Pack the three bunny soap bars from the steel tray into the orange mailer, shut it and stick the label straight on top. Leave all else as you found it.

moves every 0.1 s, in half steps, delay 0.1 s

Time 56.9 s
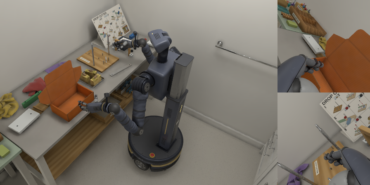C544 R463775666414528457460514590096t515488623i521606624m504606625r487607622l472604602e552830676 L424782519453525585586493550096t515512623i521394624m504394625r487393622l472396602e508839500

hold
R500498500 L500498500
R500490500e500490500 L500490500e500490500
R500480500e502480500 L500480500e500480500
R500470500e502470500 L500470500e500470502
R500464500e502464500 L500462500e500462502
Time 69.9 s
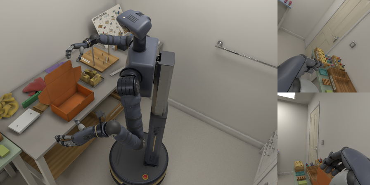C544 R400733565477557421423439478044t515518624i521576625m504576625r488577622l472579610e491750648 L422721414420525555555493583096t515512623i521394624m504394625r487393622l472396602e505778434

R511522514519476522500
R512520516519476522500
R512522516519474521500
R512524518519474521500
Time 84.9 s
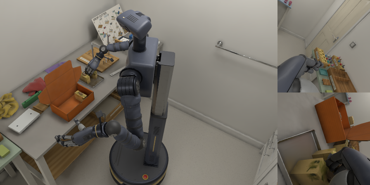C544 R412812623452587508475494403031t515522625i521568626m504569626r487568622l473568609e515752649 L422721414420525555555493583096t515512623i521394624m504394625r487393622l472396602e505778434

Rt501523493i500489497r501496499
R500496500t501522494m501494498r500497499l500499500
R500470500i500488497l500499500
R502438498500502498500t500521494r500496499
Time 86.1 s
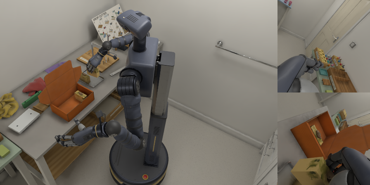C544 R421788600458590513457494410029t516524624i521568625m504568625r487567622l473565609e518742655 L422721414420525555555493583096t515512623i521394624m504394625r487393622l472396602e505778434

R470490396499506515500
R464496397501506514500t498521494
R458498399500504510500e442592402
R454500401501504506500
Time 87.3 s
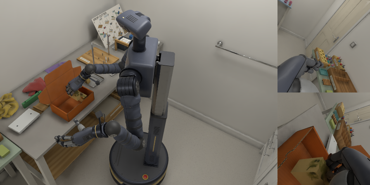C544 R394792543458588524446497416029t516524624i521568625m504568625r487568622l473565609e480779603 L422721414420525555555493583096t515512623i521394624m504394625r487393622l472396602e505778434

hold
R502500502
R502504500
R500522500
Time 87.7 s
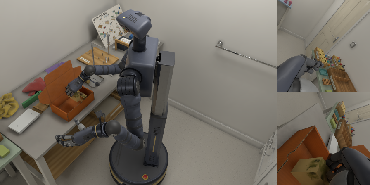C544 R394793543458588524445497416029t516524624i521568625m504568625r487568622l473565609e480779602 L422721414420525555555493583096t515512623i521394624m504394625r487393622l472396602e505778434

R500542502502500500500
R502554502
R502556500
R500552500
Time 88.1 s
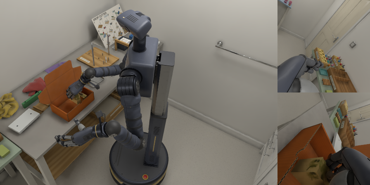C544 R394801543458588525445498416029t516524624i521568625m504568625r487568622l473565609e483780602 L422721414420525555555493583096t515512623i521394624m504394625r487393622l472396602e505778434

R502544502
R502532502
R500524500
hold
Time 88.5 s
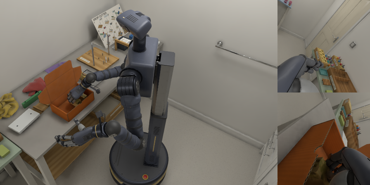C544 R394811544458587525445498416029t516524624i521568625m504568625r487568622l473565609e486781602 L422721414420525555555493583096t515512623i521394624m504394625r487393622l472396602e505778434

R502502498
R502500500
hold
Rt499516496i500491498m500496499r501497499
R500500500t499505499i500497500m500499500r500499500
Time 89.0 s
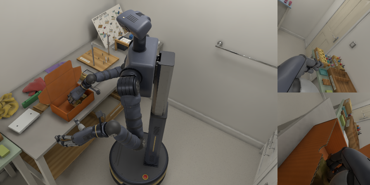C544 R394812543458587525445497416030t515523624i521568625m504568625r487568622l473565609e486782602 L422721414420525555555493583096t515512623i521394624m504394625r487393622l472396602e505778434

Rt500499500i500501500m500501500r500501500l500501500
Rt500498500i500502500m500502500r500502500l500503500
Rt500497500i500503500m500503500r500504500l500504500
Rt500496500i500504500m500504500r500505500l500505500
Rt500495500i500506500m500506500r500507500l500512500
Rt500497500
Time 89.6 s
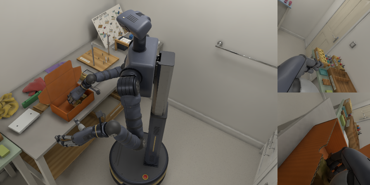C544 R394813543458587525445498416038t515519624i521572625m504572625r487573622l472570609e486782602 L422721414420525555555493583096t515512623i521394624m504394625r487393622l472396602e505778434

hold
hold
hold
hold
R500494500
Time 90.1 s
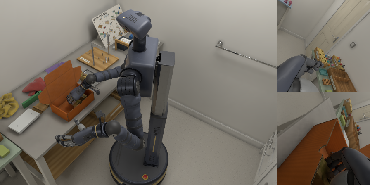C544 R394812543458587525445498416044t515517624i521576625m504576625r487577622l472579609e486782602 L422721414420525555555493583096t515512623i521394624m504394625r487393622l472396602e505778434

R500468500
R501438504
R508416517500500502500
R513408532499498504500
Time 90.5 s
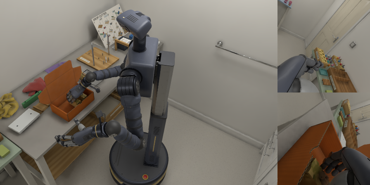C544 R394806544458587525445498416044t515517624i521576625m504576625r487577622l472579609e484781603 L422721414420525555555493583096t515512623i521394624m504394625r487393622l472396602e505778434

R522412553499498504500e503486542
R529420569499498504500
R534428581499498504500
R535434585499498504500
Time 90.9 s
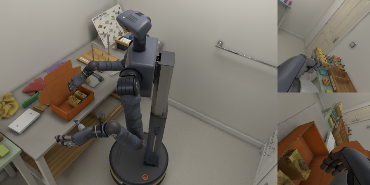C544 R398787554455586523447495416044t515517624i521576625m504576625r487577622l472579609e485778612 L422721414420525555555493583096t515512623i521394624m504394625r487393622l472396602e505778435

R533442589498498502500
R532448593498498502500
R529456598498498502500e550454581
R528464602e562448579
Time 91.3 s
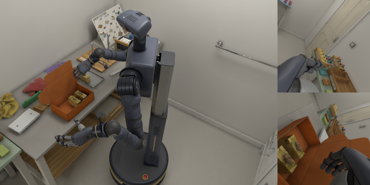C544 R406774573452585522448492415044t515517624i521576625m504576625r487577622l472579609e493770630 L422721414420525555555493583096t515512623i521394624m504394625r487393622l472396602e505778435

R525476605498500498500e569438575
R517490607e573434566
R505510607497502497500e566444549
R489530601497504497500
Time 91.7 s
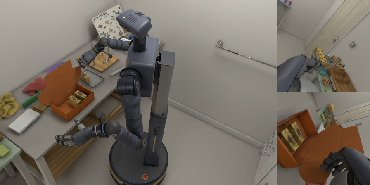C544 R412768595451585520449491414044t515517624i521576625m504576625r487577622l472579609e508757645 L422721414420525555555493583096t515512623i521394624m504394625r487393622l472396602e505778435

R463554575497506497500
R443572549498508498500
R434582526500508498500
R439586513500506500500
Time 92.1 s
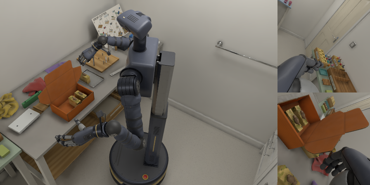C544 R405778612454587519446490417044t515517624i521576625m504576625r487577622l472579609e512755647 L422721414420525555555493583096t515512623i521394624m504394625r487393622l472396602e505778434

R460578503500506500500
R481564496
R495536495
hold
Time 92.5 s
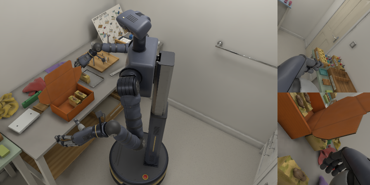C544 R396795614456587521442490419044t515517624i521576625m504576625r487577622l472579609e506762641 L422721414420525555555493583096t515512623i521394624m504394625r487393622l472396602e505778434

R502502498
hold
hold
hold
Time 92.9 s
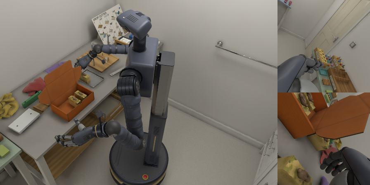C544 R396797614455587521442490419044t515517624i521576625m504576625r487577622l472579609e507763641 L422721414420525555555493583096t515512623i521394624m504394625r487393622l472396602e505778434

R507524496500506500500e513516485
R513546495498510500500e523526475
R515552493
R513544493500504502500
